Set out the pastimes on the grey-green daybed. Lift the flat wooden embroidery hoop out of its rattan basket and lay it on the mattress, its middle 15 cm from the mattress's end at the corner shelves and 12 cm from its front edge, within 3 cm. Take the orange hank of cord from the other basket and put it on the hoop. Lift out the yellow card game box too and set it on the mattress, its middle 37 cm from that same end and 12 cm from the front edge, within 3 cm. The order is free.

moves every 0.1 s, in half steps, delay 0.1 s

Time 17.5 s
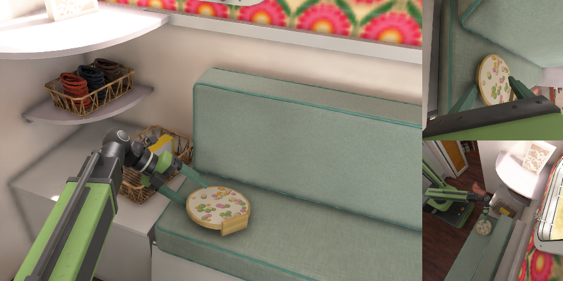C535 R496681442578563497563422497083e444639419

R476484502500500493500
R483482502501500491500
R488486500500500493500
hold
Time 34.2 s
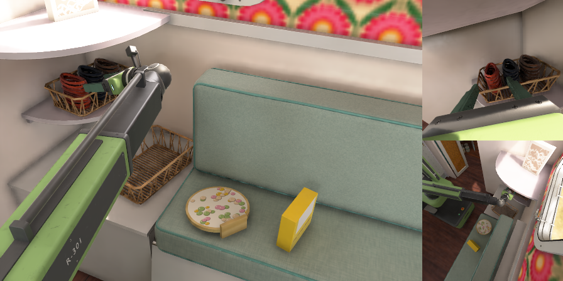C535 R414629513419532548551501586074e465608454

hold
hold
hold
hold
hold
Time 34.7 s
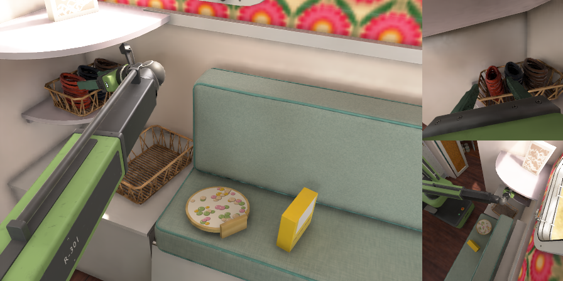C535 R410629515418531547550501587074e462608459

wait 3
R497510498498504496495
R491520499498508492500
R479528504495508488500
R472530512494508487500
R463530520493504489500
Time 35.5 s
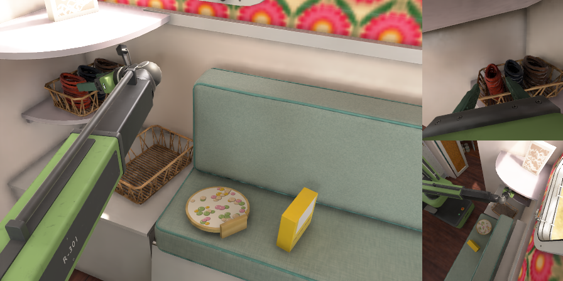C535 R409631515420535549553500585069e459608457

R457528526493502489500
R456526528494500490500
R464524525494500490500
R475516515
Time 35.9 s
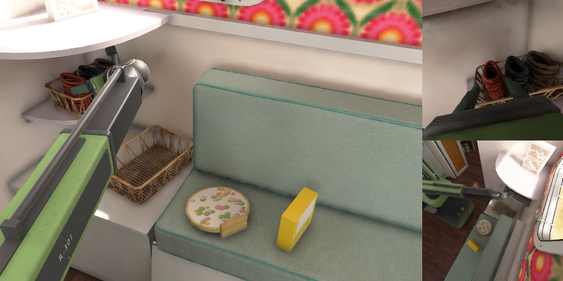C535 R402636519424542549554500584069e451608461

R488508509498500496465
R495504504
R496502502
hold
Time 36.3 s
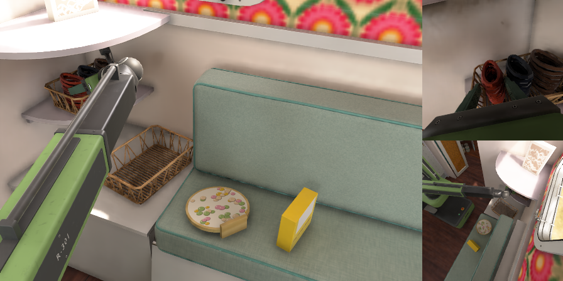C535 R399638521425545548554500584057e447608464

hold
hold
hold
hold
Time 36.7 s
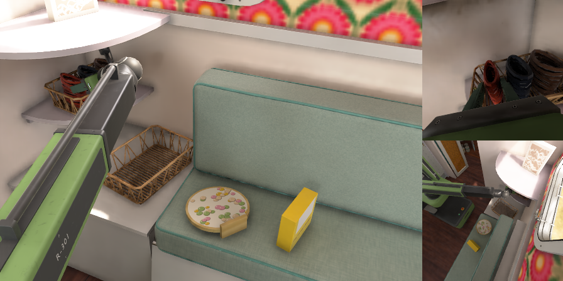C535 R398638521425545548554500584041e447608464

hold
R500504500500500500492
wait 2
R498490499501500505504
R498474499507500511500
R500452496511500520500
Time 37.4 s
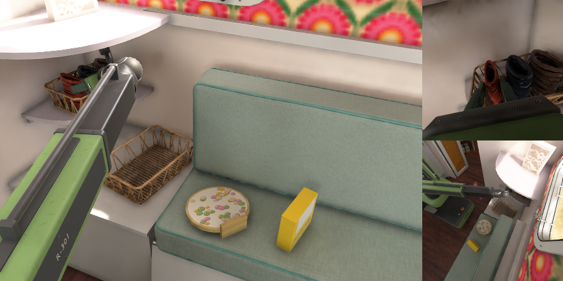C535 R398638521425545548554500584039e447608464

R504436493515500525500
R512424488518502529500
R517416482519502530500
R524424479518504529500
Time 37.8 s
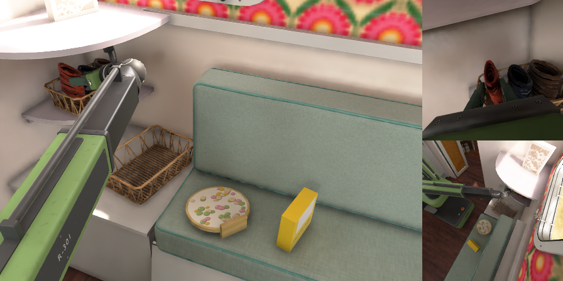C535 R399629520420532551554500584039e450608461

R524438479515504523500
R518460485508502514500
hold
R503492499501500503500
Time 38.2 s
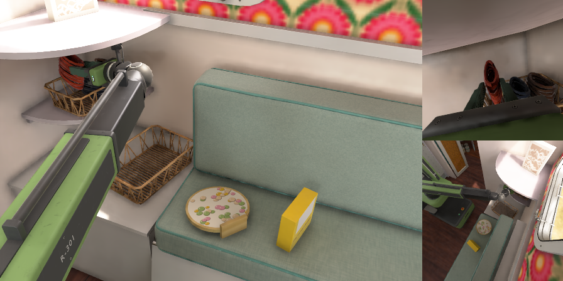C535 R403618517418516555556500583039e455608455

R500498500
hold
R504498498502500501500
R520488486502502504500
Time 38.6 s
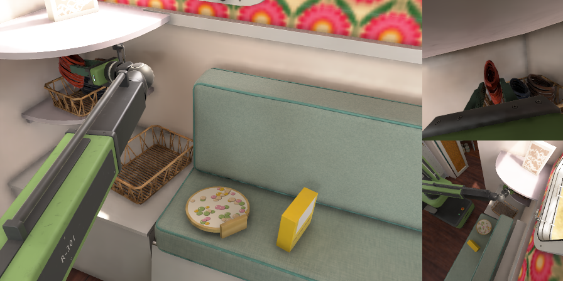C535 R403617516418514555556501583039e455608454

R542478471505504508500
R571482451503508506500
R593494436501508503500
R607512428497510498500
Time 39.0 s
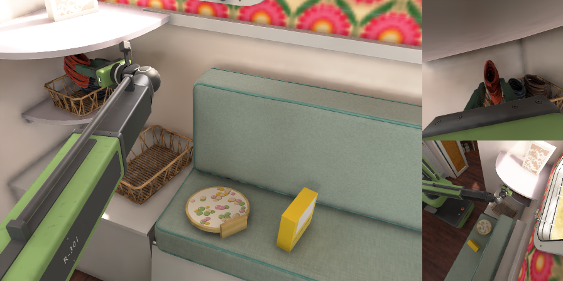C535 R411615511419511558559501581039e460608449

R612526424493510491500
R610536423490510489500
R610540423489508487500
R611540421488508488500
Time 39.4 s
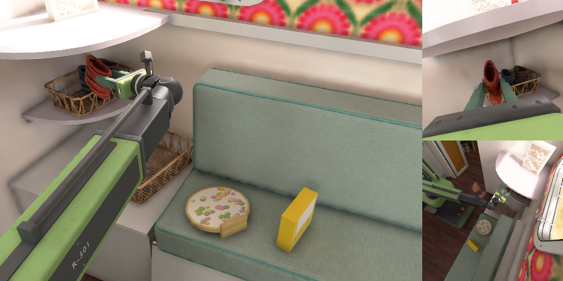C535 R430619498423516562563501577039e473608434

R613538422488508488500
R612536420490510489500
R612534420490510489500
R612530420492510490500
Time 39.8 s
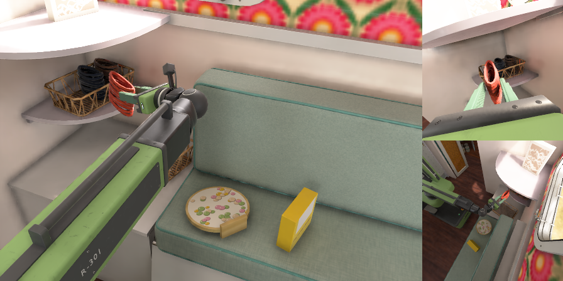C535 R449625484428525565567502574039e486608420

R612530420492510490500
R610528419492510490500
R611528417492510490500
R611526417491512492500
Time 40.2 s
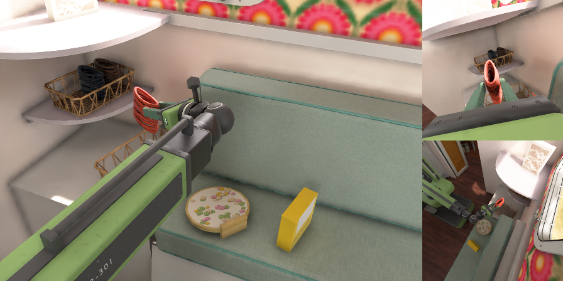C535 R468629470434532568572501569039e498608405

R611524417492512493500
R611524414492512493500
R611524414493512491500
R609522413492512493500
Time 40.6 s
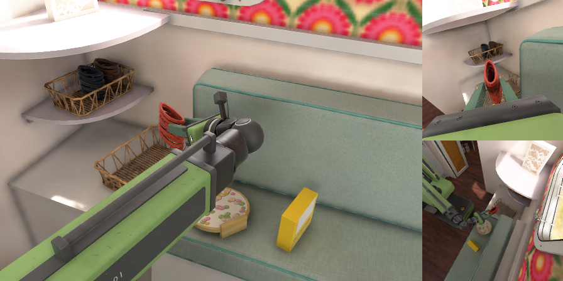C535 R486633456440538571577501564039e509608391

R609522413492512493500
R607520412494512494500
R602520416494512494500
R586516428494510494500
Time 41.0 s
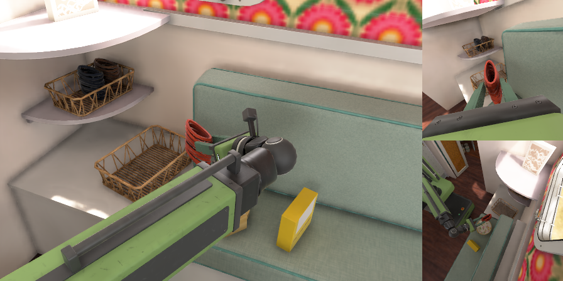C535 R505636441447542573581500558039e520608376

R567514444496508495500
R543510467
hold
R506502497
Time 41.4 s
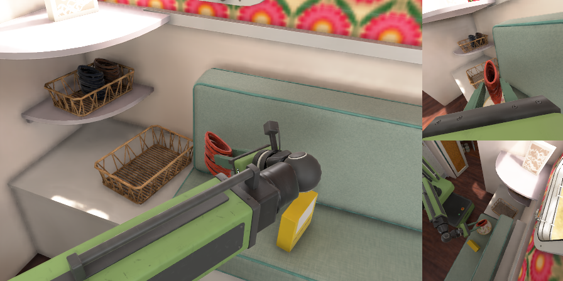C535 R515638432451545575584500555039e528608367

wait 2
R500504500
R500514500e500514500
R500530500e500530500
R500546500e499544502
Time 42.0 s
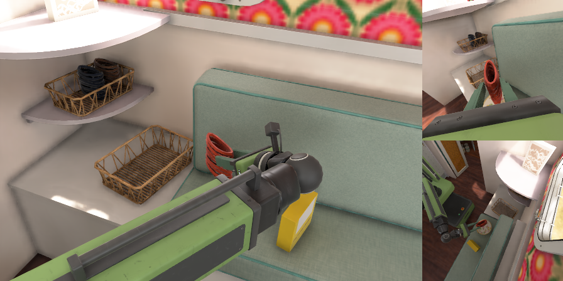C535 R516639431451545575584500555039e528609366

R500560500e499554502
R500570500e498558503
R500568500e498558503
R500566500e499556502
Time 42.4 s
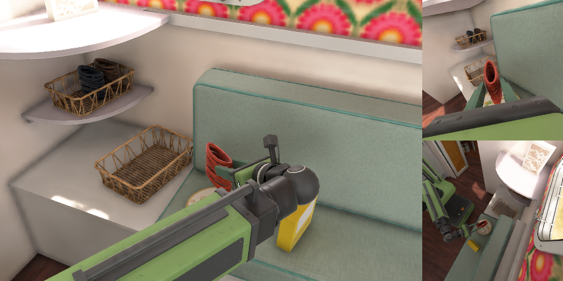C535 R516648431452546574584500555039e528617367

R500562500e499556502
R500562500e499556502
R500562500e499556502
R500560500e500556500
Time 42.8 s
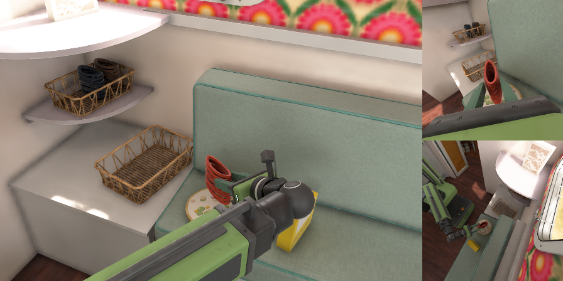C535 R516658432452547574584500555039e528627367

R500552500e501556498
R500538500e502546497
hold
hold
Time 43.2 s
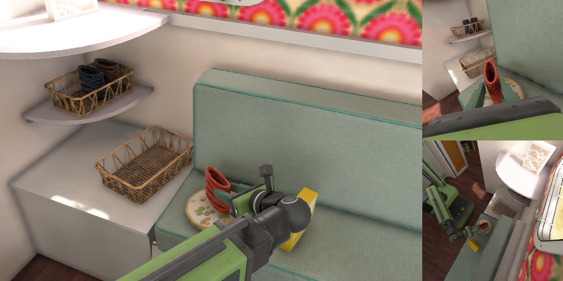C535 R516667432451546575584500555039e528637366

hold
R499500502500500500540
R499500502500500500540
R500500500500500500540
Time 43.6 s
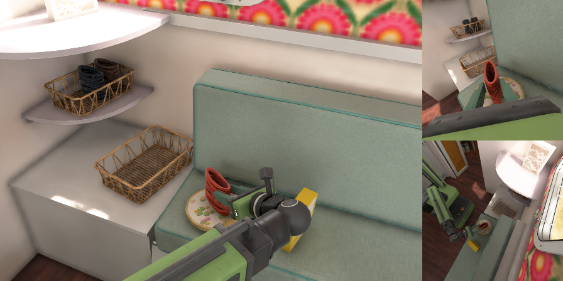C535 R516668431451545575584500555039e528638366

R502500501
hold
hold
hold
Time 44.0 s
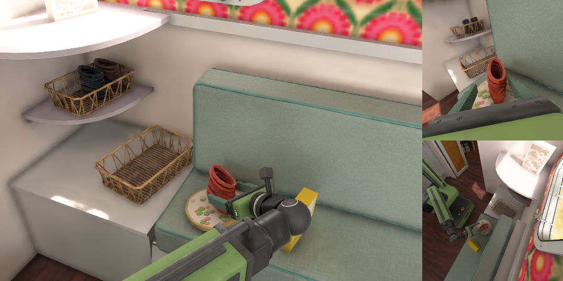C535 R516668432451545575584500555081e528638367

R495488504505500503500
R491472511512500507500
R487448518520500514500
R487430522527500518500
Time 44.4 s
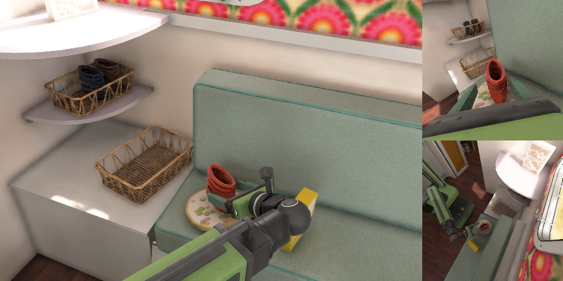C535 R515667432451543576584500555081e528638366

R487416522532500521500
R486412520533500522500
R489420515530500520500
R492434509523500516500
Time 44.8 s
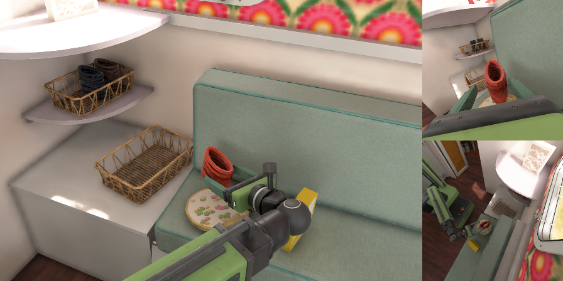C535 R513654436447525581584500555081e528638366

R497456505517500510500
R498476503
hold
R500496500
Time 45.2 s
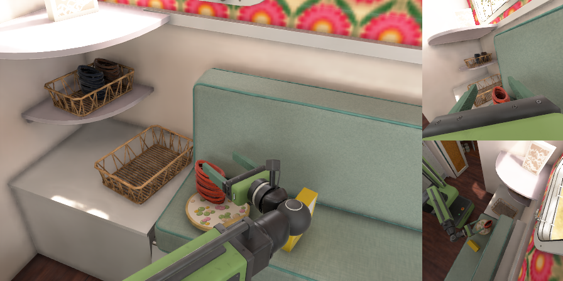C535 R512646437446512583584500555081e528638366

hold
hold
R502510520497496498511
R502524540491492495500
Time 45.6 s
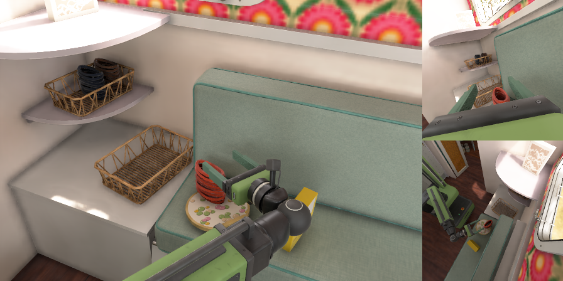C535 R512645437446511583584499555081e528638366

R496546558484486488500
R489562558478482482500
R483576545474480480500
R482580531472480477500
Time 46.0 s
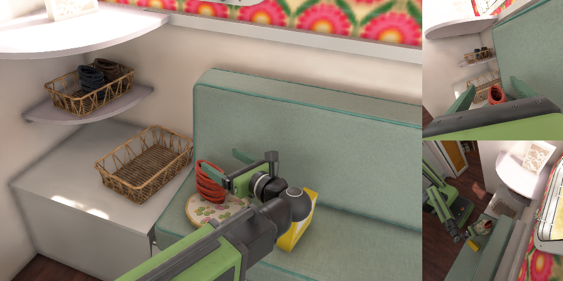C535 R512650444442518579581499559092e532638377

R483578518472482477500
R486572512475486479500
R490556506481490482500
R494542503485496486500
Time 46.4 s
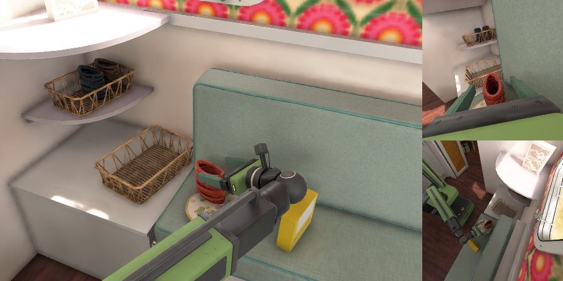C535 R508664449437539567572500569092e533638388

R496526502492498490500
R499514502494500494460
R499508502498500496460
R500504500498500499460
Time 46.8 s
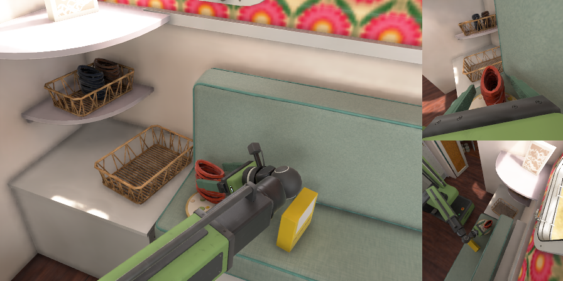C535 R507670450438547563571499570091e531638391

R500502500498500499460
R500502500500500500471
hold
hold
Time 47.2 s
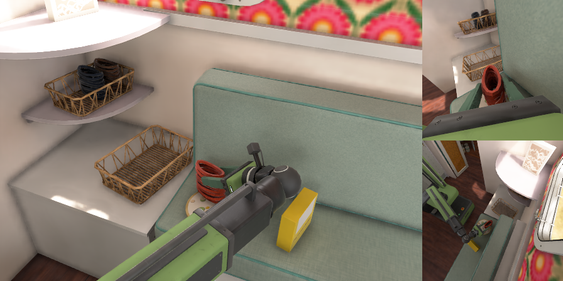C535 R507670450438548562571500570051e531638391

hold
hold
hold
hold
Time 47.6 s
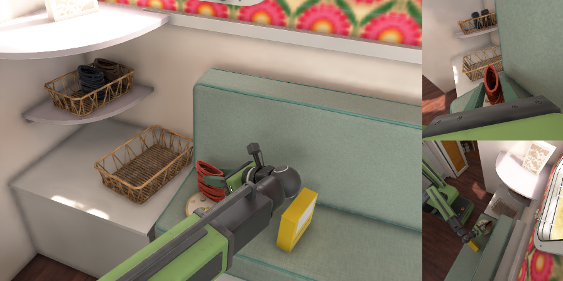C535 R507670450438548562571500570040e531638391

R502490492502504504493
R507480483508512507500
R514474464509522508500
R520478449508532507500
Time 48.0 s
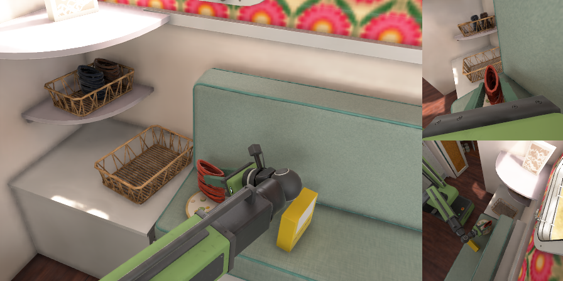C535 R508668448440546566574500568039e531638388

R525488442504534505500
R523500444500534500500
R518510457495526497500
R513516470493518496500
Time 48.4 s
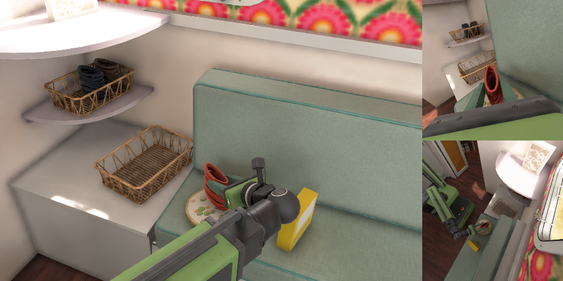C535 R512667439453543577585500552039e525638373

R508514486
R503508495497504498511
hold
hold
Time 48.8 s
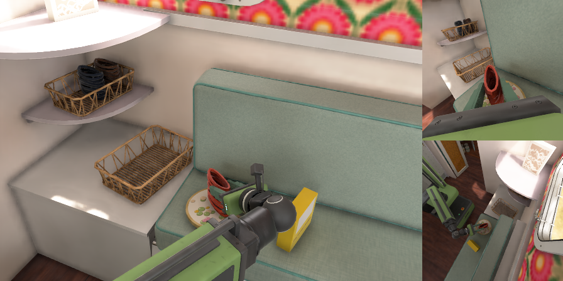C535 R513669436458546578588500547048e522638368

R500502500
R500502500500500500510
hold
R500500500500500500525
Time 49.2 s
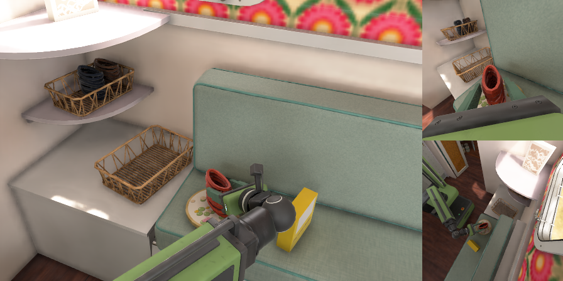C535 R513669436459546578588500547060e522638368

hold
hold
hold
hold
hold
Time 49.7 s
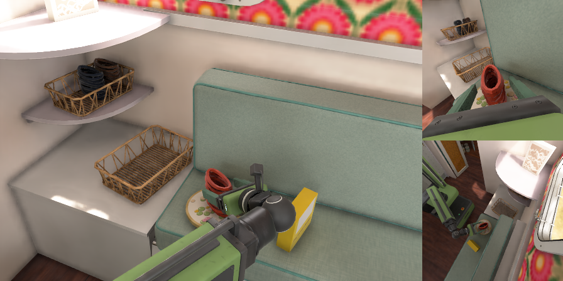C535 R513669436459546578588500547085e522638368

hold
hold
hold
R499500502
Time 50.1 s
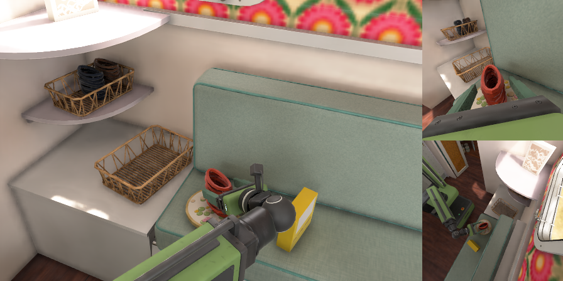C535 R513669436459546578588500547085e522638368

hold
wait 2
R496482507507500504500
R491462516516500509500
R488434525527500513500
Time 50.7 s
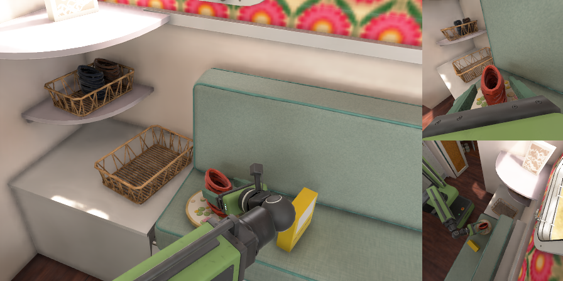C535 R513668437458546579588500547085e522638368

R486414529534500518500
R487400527539498521500
R488396521541498522500
R492408514536500519500
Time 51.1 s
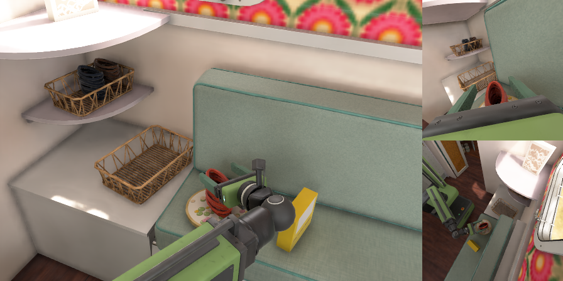C535 R511656441455527585588500547085e522638368

R495426509528500516500
R498452503517500510500
hold
hold
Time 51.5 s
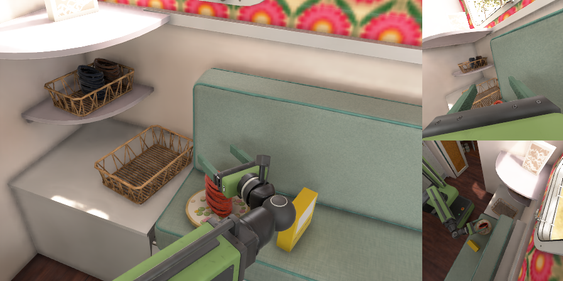C535 R510643443453508588588500547085e522638368

hold
hold
hold
hold
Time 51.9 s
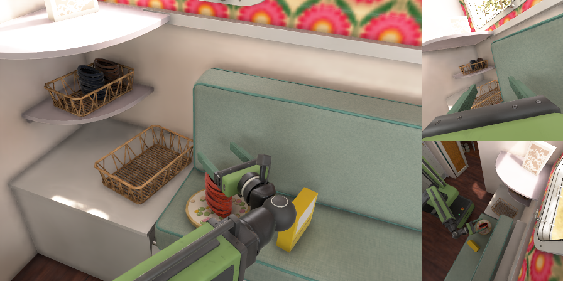C535 R510642443453506588588500547085e522638368

hold
hold
hold
hold
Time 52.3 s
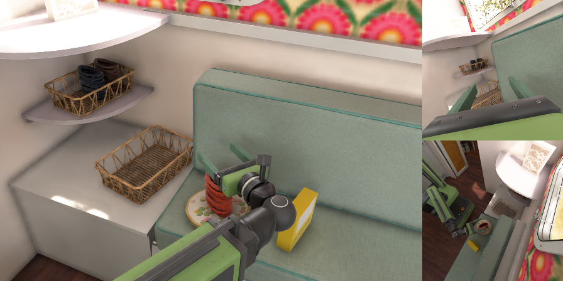C535 R510642443453506588588500547085e522638368

done
